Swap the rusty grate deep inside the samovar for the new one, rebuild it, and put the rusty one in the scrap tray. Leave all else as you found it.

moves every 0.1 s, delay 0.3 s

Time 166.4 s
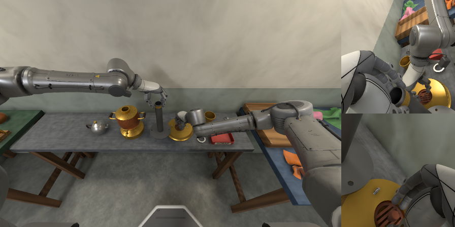C546 R519660377497600505458494591035t514525634i525575635m506576636r489577631e607578318 L486601364510599503407510465029t516467632i528424634m505421634r488415631e380539314 E500546

Rt500503500i500497500m500496500r500497500
Rt501505500i500495500m500494500r500496500
Rm500494500r500496500
Rt501504500i500495500m500494499r500496500
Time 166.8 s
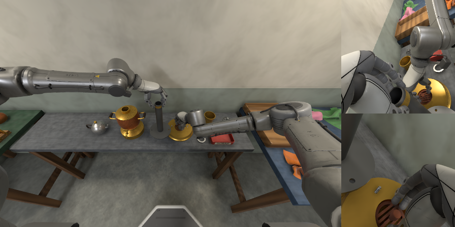C546 R519660377497600505458494591035t514525634i525575635m506576636r489577631e607578318 L486601364510599503407510465029t516467632i528424634m505421634r488415631e380539314 E500546

Rt501503500i500495500m500494499r500496500
Rt501503500i500495500m500495500r500496500
Rt501503500i500495500m500496500r500496500
Rt501503500i500495500m500496500r500496500
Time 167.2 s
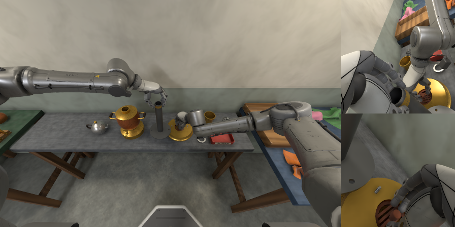C546 R519660377497600505458494591022t515531634i525569635m506568635r489571631e607578318 L486601364510599503407510465029t516467632i528424634m505421634r488415631e380539314 E500546

Rt501504500i500495500m500495500r500496500
Ri500495500m500495500r500496500
Rt500501500i500495500m500500499r500496500
Rt500499500i500494500m500501500r500496500
